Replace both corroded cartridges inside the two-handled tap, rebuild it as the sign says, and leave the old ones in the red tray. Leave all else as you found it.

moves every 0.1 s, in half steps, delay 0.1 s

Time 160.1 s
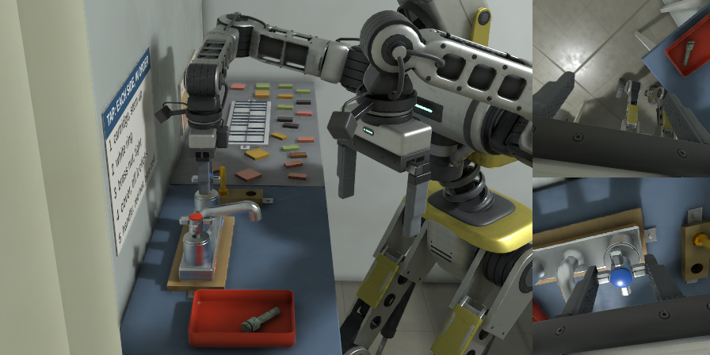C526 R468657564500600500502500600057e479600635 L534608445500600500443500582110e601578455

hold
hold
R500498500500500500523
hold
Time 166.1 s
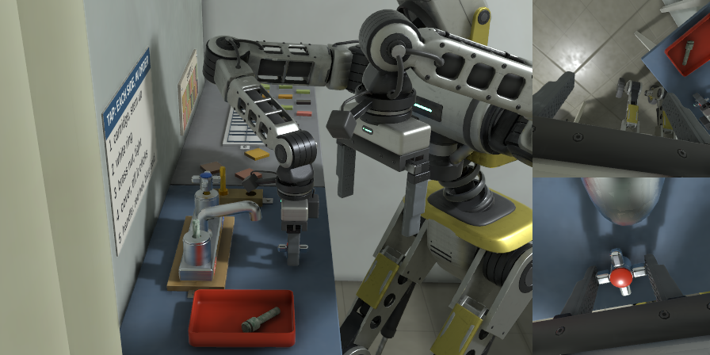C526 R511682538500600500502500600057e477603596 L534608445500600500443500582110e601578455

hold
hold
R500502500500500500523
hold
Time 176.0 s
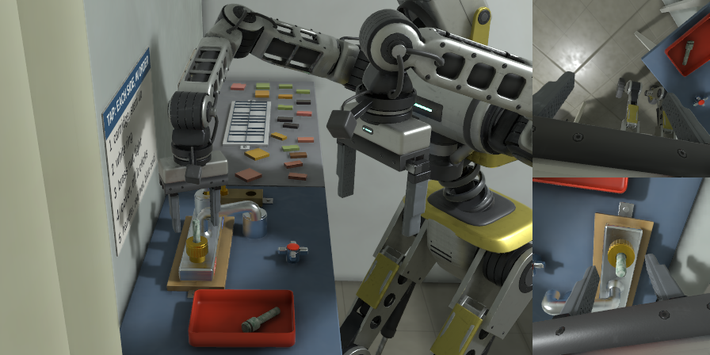C526 R467659522501600501405501468059e482587590 L534608445500600500443500582110e601578455

R500530500500500500460
R500508500500500500460
R500502500500500500460
R500500500500500500490
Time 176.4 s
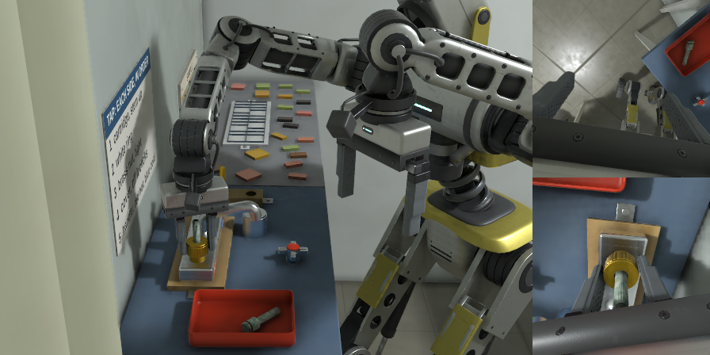C526 R467669522500600500405500469038e481591589 L534608445500600500443500582110e601578455

R500500500500500500490
R500500500500500500490
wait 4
R500500500500454500500
R500500500500410500500
R500500500500396500500
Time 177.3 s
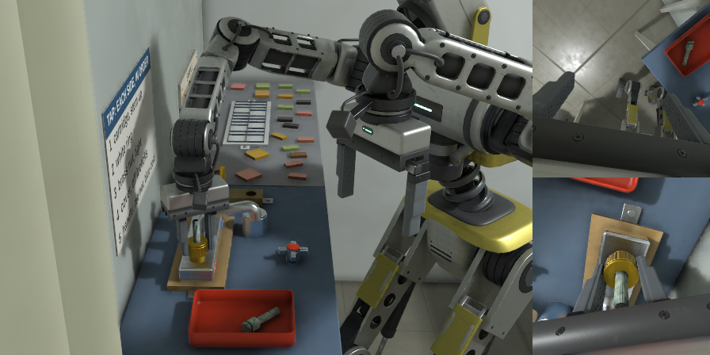C526 R467669522500600500415500448038e481592589 L534608445500600500443500582110e601578455

R500500500500396500500
R500500500500396500500
R500500500500394500500
R499500498500394500500
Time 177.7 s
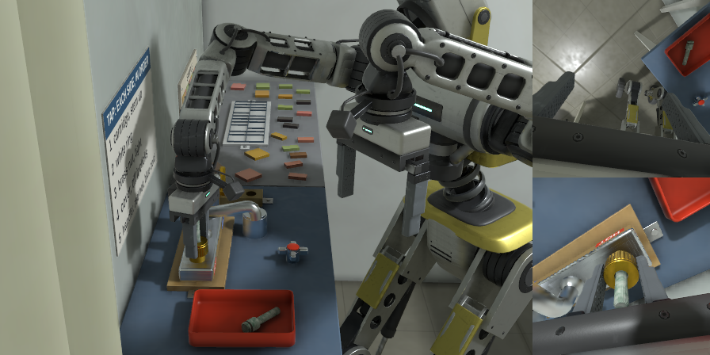C526 R467669522500600500477500403038e480595590 L534608445500600500443500582110e601578455

R499500498500394500500
R499500498500396500500
R499500498500396500500e499504498
R499500498500394500500
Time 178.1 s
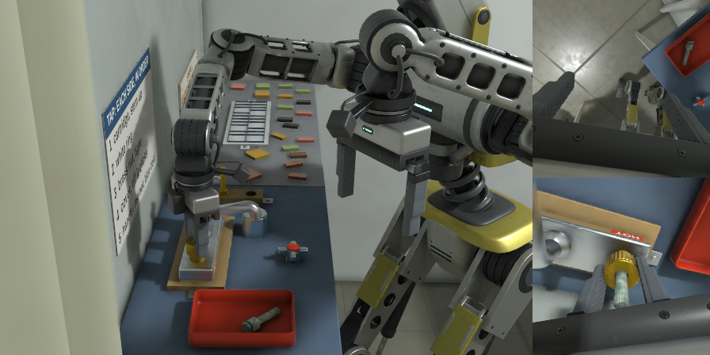C526 R467669522500600500554500416038e479598591 L534608445500600500443500582110e601578455

R499500498500394500500
R499500498500394500500
R499500498500394500500
R499500498500396500500
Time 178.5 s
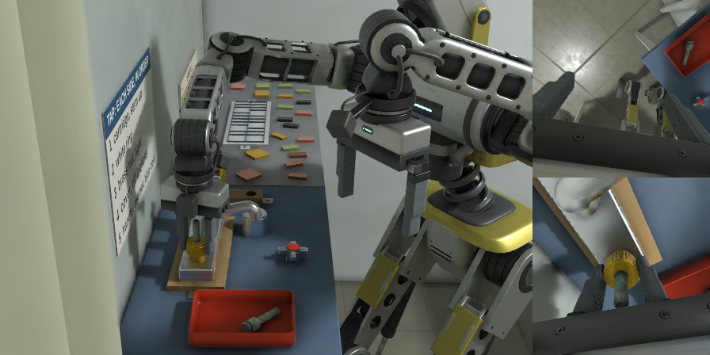C526 R467669522500600499598500480038e478600592 L534608445500600500443500582110e601578455

R499500498500396500500
R499500498501394502500
R499500498501394502500
R499500498501394502500e501500497
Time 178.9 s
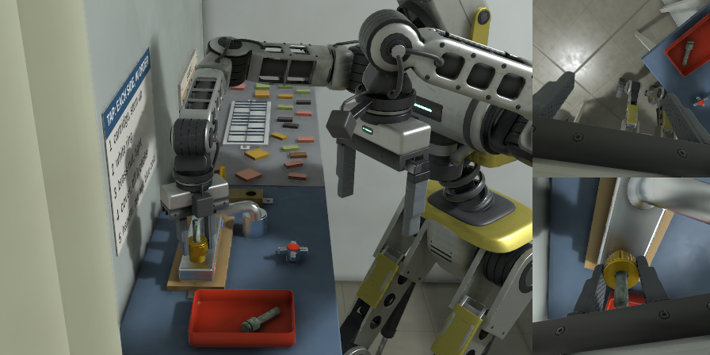C526 R467669522500600500582500557038e478602593 L534608445500600500443500582110e601578455

R499500498500394500500
R499500498500396500500
R499500498500396500500
R500500500500394500500
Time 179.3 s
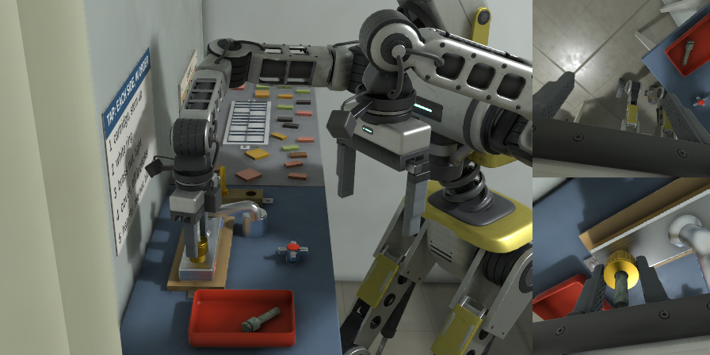C526 R467669522500600500517500598038e478603593 L534608445500600500443500582110e601578455

R500500500500394500500
R500500500501394502500
R500500500501394502500
R500500500501396502500e501496497
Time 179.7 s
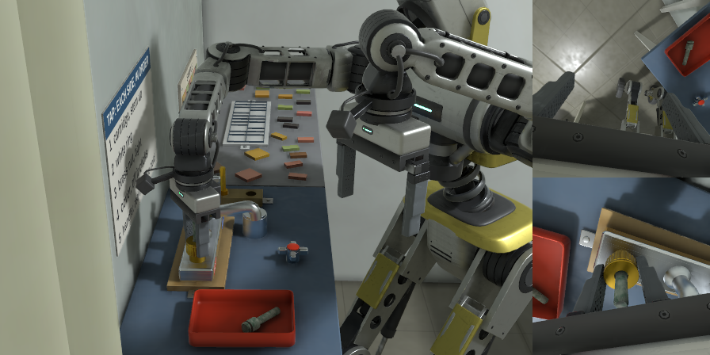C526 R467669522501600500441501581038e477605593 L534608445500600500443500582110e601578455

R500500500501402502511
R500500500501438502500
hold
hold
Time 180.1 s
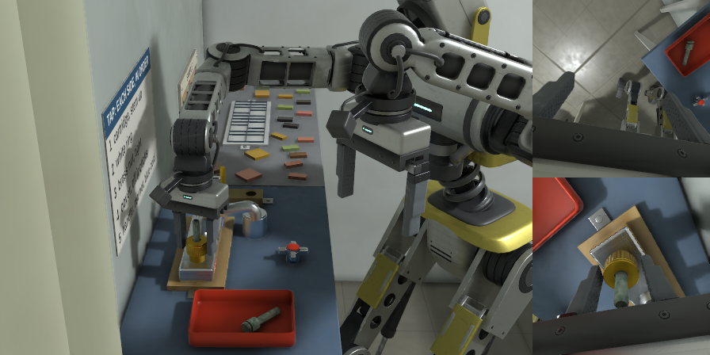C526 R467669522500600500407500536049e477605593 L534608445500600500443500582110e601578455

R500500500500508500500
R500500500500546500500
R500500500500588500500
R499500498500606500500
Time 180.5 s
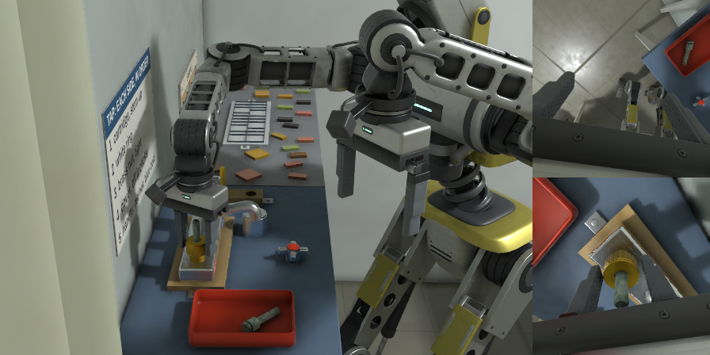C526 R467669522500600500418500557049e477605593 L534608445500600500443500582110e601578455

R499500498500608500500
R500500500500610500500
R500500500498610501500e501488502
R500500500498610501500
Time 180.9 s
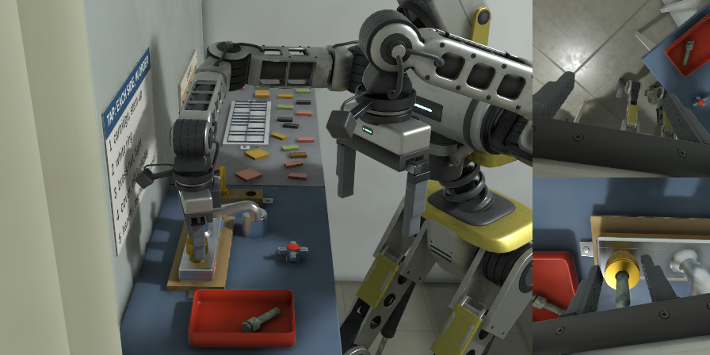C526 R467669522500600500487500599049e478604592 L534608445500600500443500582110e601578455

R500500500500610500500
R501500502500610500500
R500498500500610500500
R500500500500610500500
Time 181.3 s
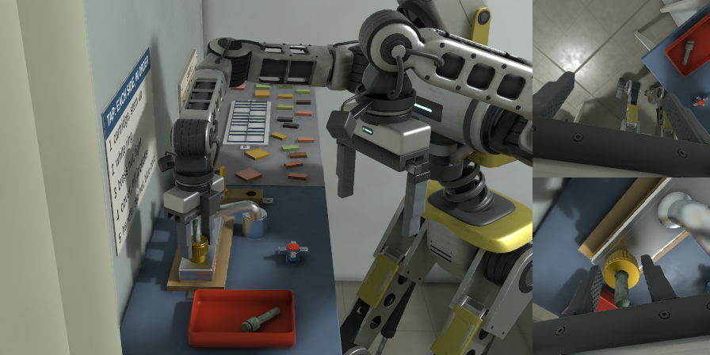C526 R467669522500600500565500576049e478602592 L534608445500600500443500582110e601578455

R500500500500610500500e503488501
R500500500498608501500
R500500500498608501500
R500500500500610500500
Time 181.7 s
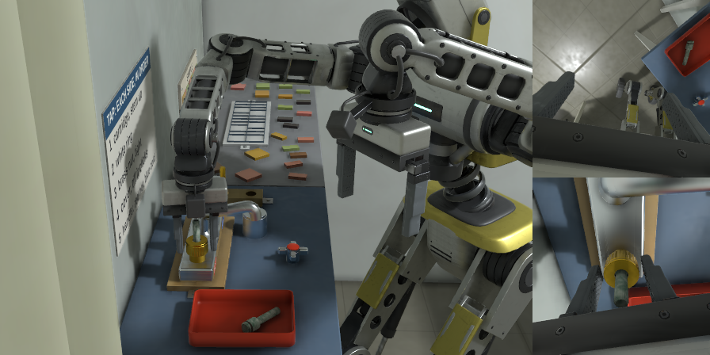C526 R467668522500600500600500504049e478600592 L534608445500600500443500582110e601578455

R500500500500610500500
R500500500500610500500e504484495
R500500500500610500500
R500500500500610500500
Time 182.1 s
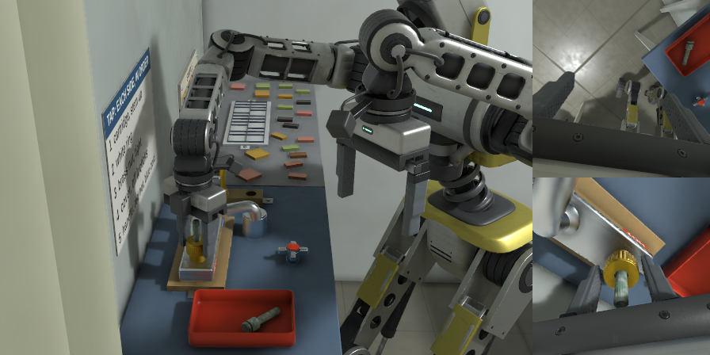C526 R467668522500600500570500428049e479598591 L534607445500600500443500582110e601578455

R500500500500610500500
R500500500500610500500
R500500500500608500500
R500500500500608500500
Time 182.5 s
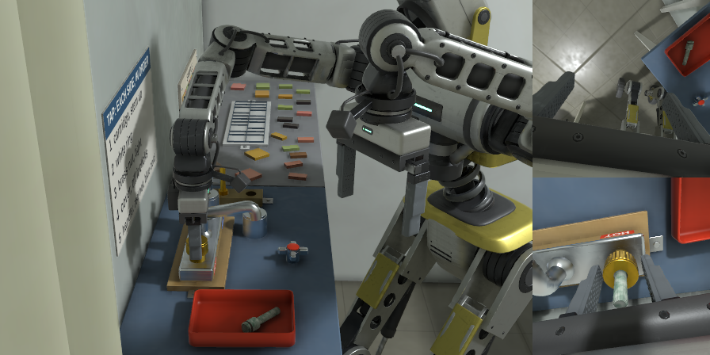C526 R467669522500600500494500400049e479596591 L534608445500600500443500582110e601578455

R500500500501610502500
R500500500500610500500e508480493
R500500500500610500500
R500500500500610500500
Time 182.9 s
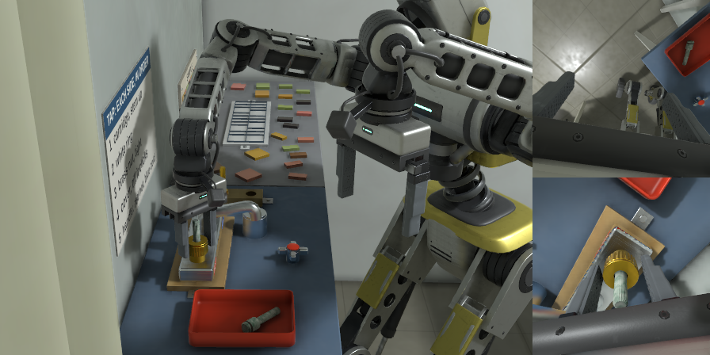C526 R467669522500600500422500437049e480593590 L534608445500600500443500582110e601578455

R500500500500602500500
R500500500500564500500
hold
hold
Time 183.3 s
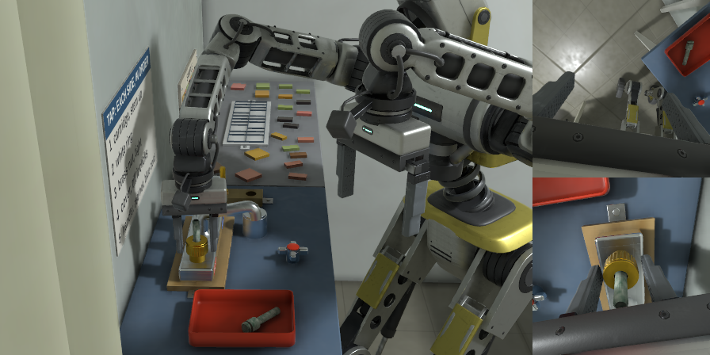C526 R467669522500600500400500492049e482591588 L534608445500600500443500582110e601578455

R500500500500500500460
R500500500500500500460
R500500500500500500462
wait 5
R500500500500452500500
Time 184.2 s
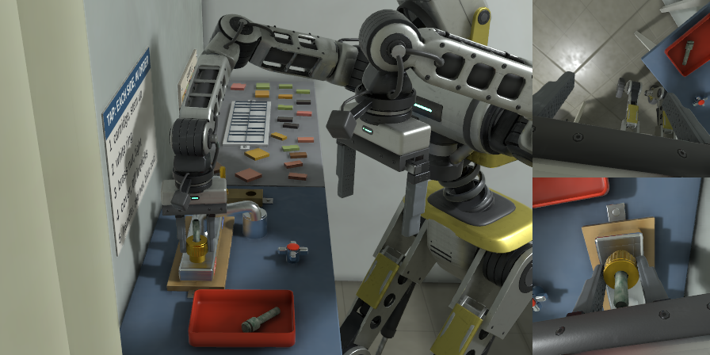C526 R467669522501600500400501492039e482591588 L534608445500600500443500582110e601578455

R500500500500406500500
R500500500500392500500
R500498500500392500500
R500498500500390500500
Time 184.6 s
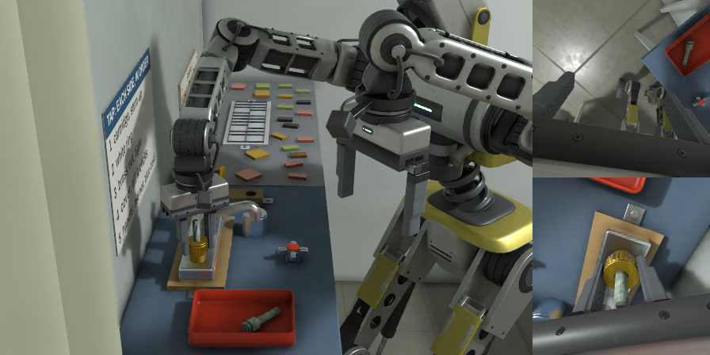C526 R467669522500600500419500441039e481593589 L534608445500600500443500582110e601578455

R500498500500390500500
R500500500500390500500
R499500498500390500500
R499500498500390500500
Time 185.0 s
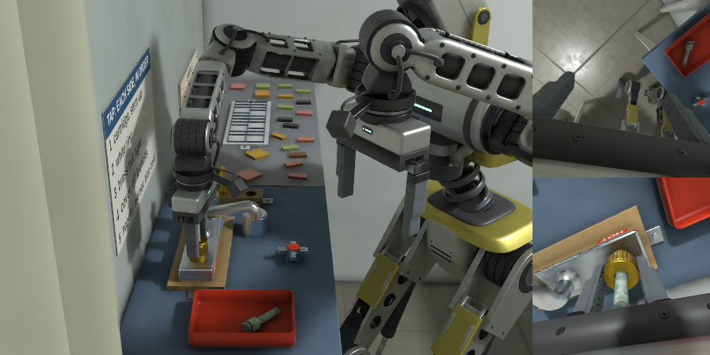C526 R467668522500600500490500401039e479596591 L534608445500600500443500582110e601578455

R499500498500390500500e498506501
R499500498500392500500
R499498498500392500500
R499498498500390500500
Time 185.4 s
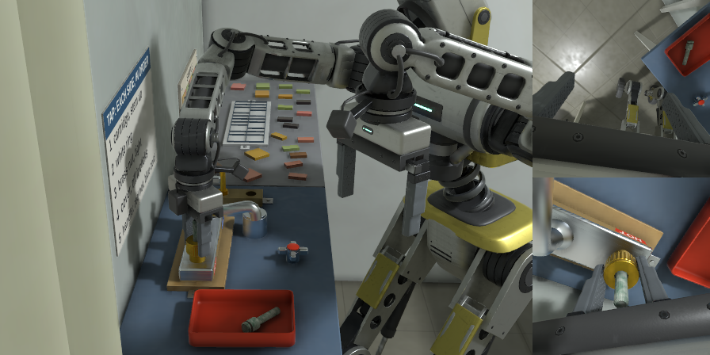C526 R467668522500600500566500425039e479598592 L534608445500600500443500582110e601578455

R499498498500390500500
R499500498500390500500
R499500498500390500500
R499498498502390499500
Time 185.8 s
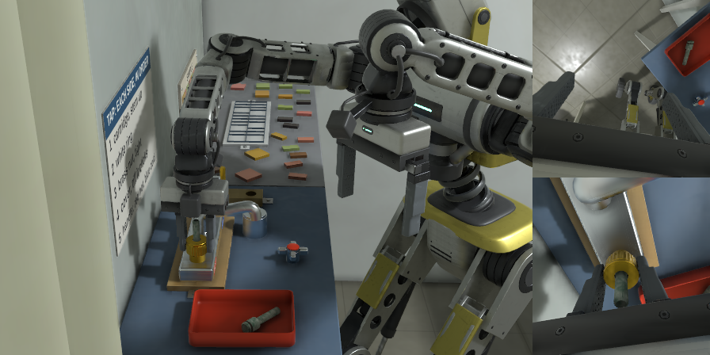C526 R467668522500600499600500499039e478601592 L534608445500600500443500582110e601578455

R499498498500390500500e500502496
R499498498500390500500
R499498498501390502500
R499498498501390502500
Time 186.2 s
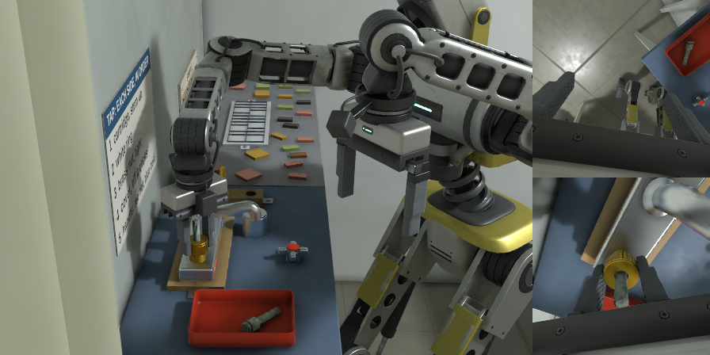C526 R467668522500600499568500573039e478602593 L534608445500600500443500582110e601578455

R500500500500390500500
R500498500501390502500
R500498500501390502500
R500498500501390502500
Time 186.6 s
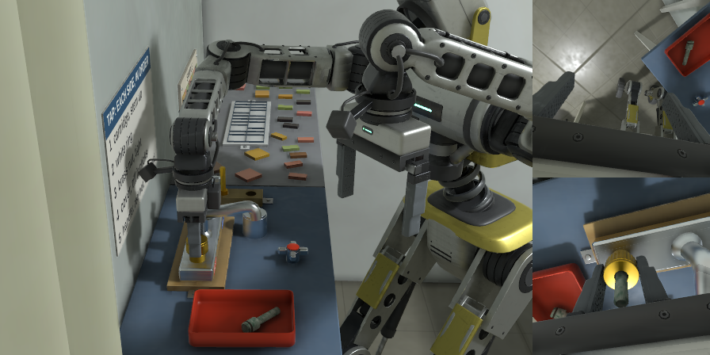C526 R467668522500600500491500600039e477604593 L534608445500600500443500582110e601578455

R500498500501392502500e501498497
R500498500501392502500
R500500500501398502511
R500500500501436502500
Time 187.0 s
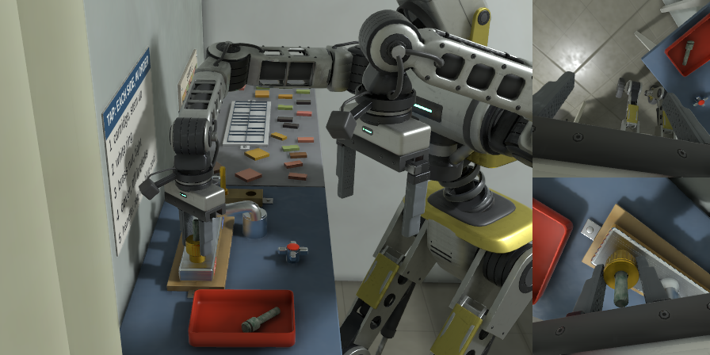C526 R467668522501600500421501561039e477605593 L534608445500600500443500582110e601578455

R500500500501476502500
R500500500500496500500
R500500500500508500500
R500500500500548500500
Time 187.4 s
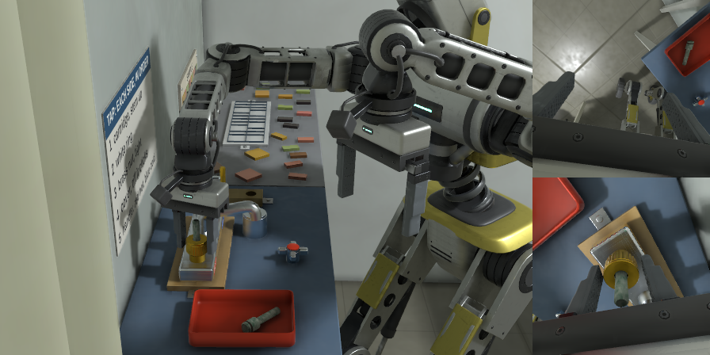C526 R467668522500600500407500536050e477605593 L534608445500600500443500582110e601578455

R500500500500588500500
R500500500500606500500
R500500500500610500500e502488499
R500500500500610500500
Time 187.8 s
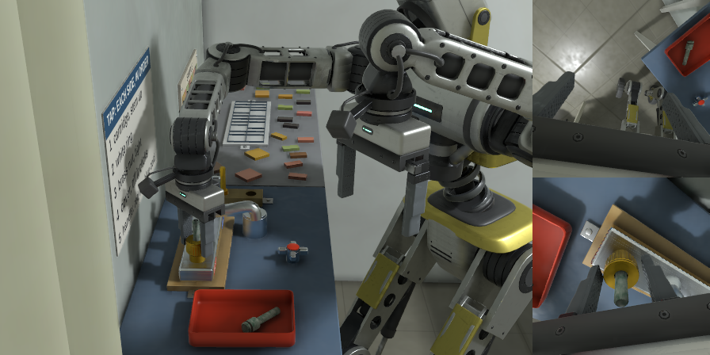C526 R467668522500600500439500580050e477605593 L534608445500600500443500582110e601578455

R500500500500610500500
R500500500498610501500
R500500500498608501500
R500500500500608500500
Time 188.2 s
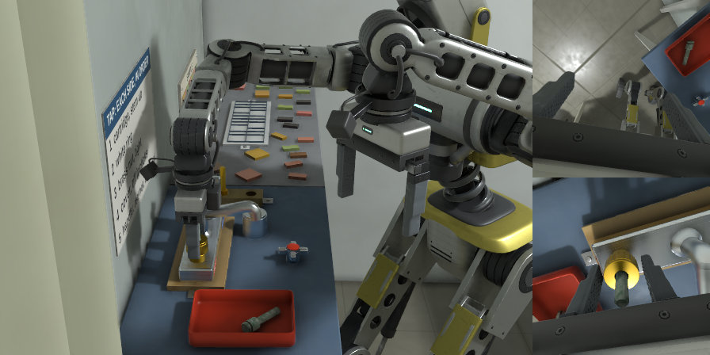C526 R467668522500600500518500598050e478603593 L534608445500600500443500582110e601578455

R500500500500610500500e502488496
R500500500500610500500
R500500500500610500500
R500500500500610500500
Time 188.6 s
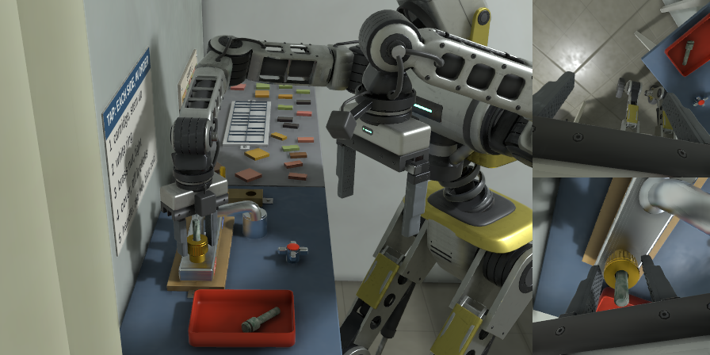C526 R467668522500600500585500553050e478601592 L534608445500600500443500582110e601578455

R500498500498610501500
R500500500498610501500
R500500500500610500500e503486498
R500500500500610500500
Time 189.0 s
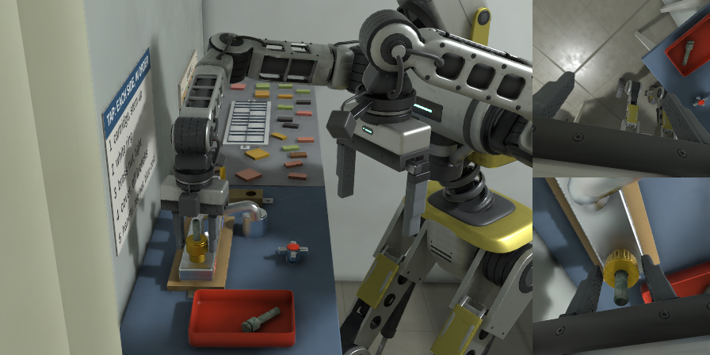C526 R467668522500600500596500473050e478600592 L534608445500600500443500582110e601578455

R500500500500608500500
R500500500500608500500
R500500500500610500500
R502500499500610500500
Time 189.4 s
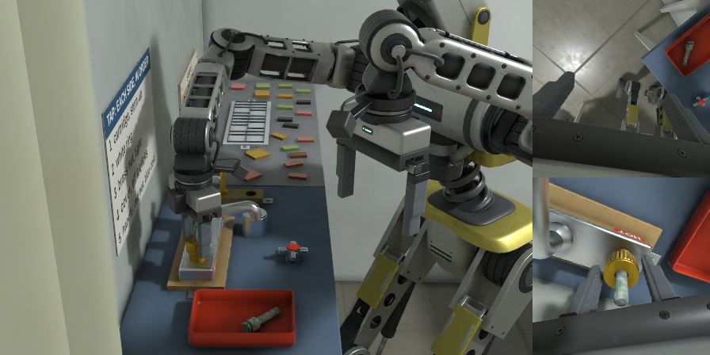C526 R467668522500600500545500411050e479597591 L534608445500600500443500582110e601578455

R500500500500610500500e506484494
R498500501500610500500
R500500500500610500500
R500500500500610500500
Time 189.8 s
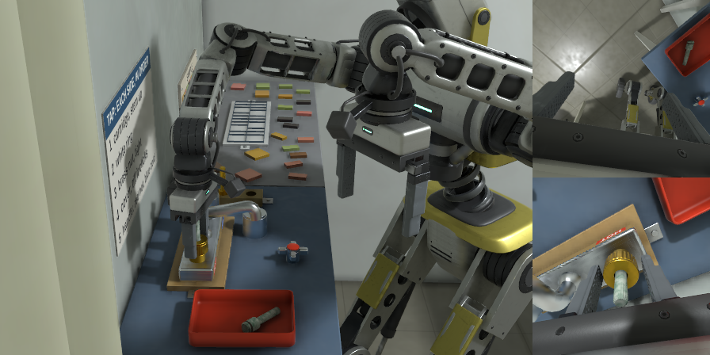C526 R467668522500600500464500407050e480595590 L534608445500600500443500582110e601578455

R500500500500608500500
R500500500500608500500
R500500500500602500500
R500500500500564500500
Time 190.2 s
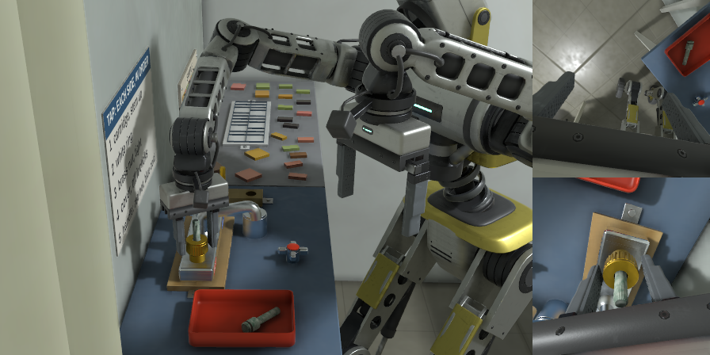C526 R467668522500600500407500464050e481592589 L534608445500600500443500582110e601578455

R500500500500522500500
hold
R500500500500500500460
R500500500500500500460
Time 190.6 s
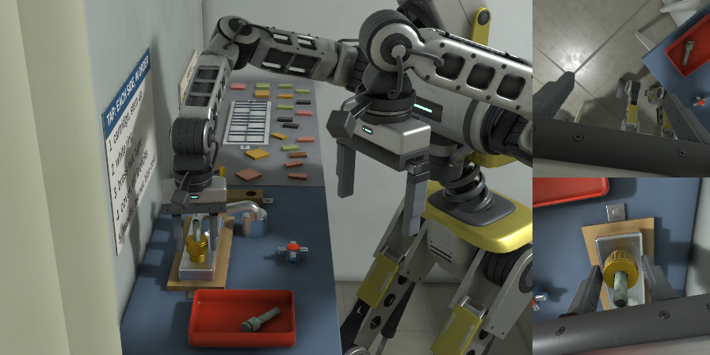C526 R467668522500600500400500492050e481591589 L534608445500600500443500582110e601578455

R500500500500500500460
hold
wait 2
R500500500500454500500
R500500500500408500500e498504504
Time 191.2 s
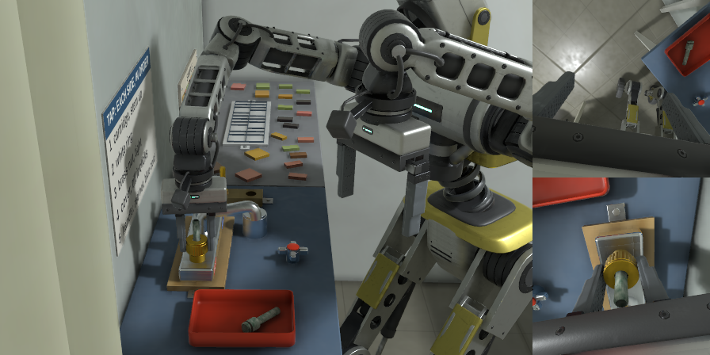C526 R467668522501600500400501492039e481591589 L534608445500600500443500582110e601578455

R500500500500392500500
R500500500500390500500
R500500500500390500500
R500500500500390500500
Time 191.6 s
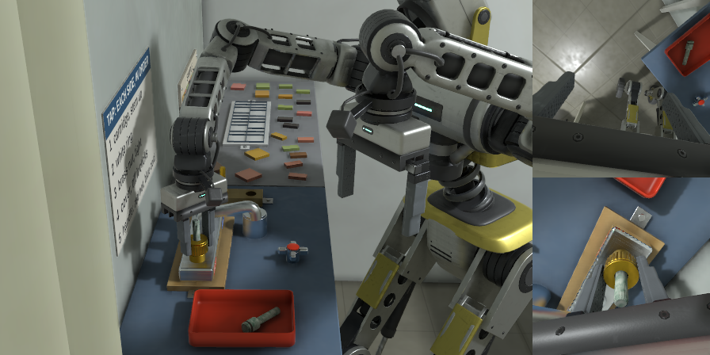C526 R467668522500600500433500426039e480593590 L534608445500600500443500582110e601578455

R500500500500390500500
R499500498500390500500
R499500498500390500500
R499500498500390500500
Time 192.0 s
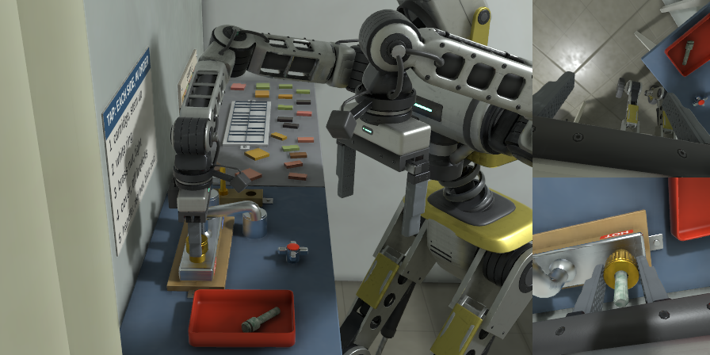C526 R467668522500600500510500401039e479597591 L534608445500600500443500582110e601578455

R499500498500390500500
R499500498500390500500e499504503
R499500498500390500500
R499500498500390500500
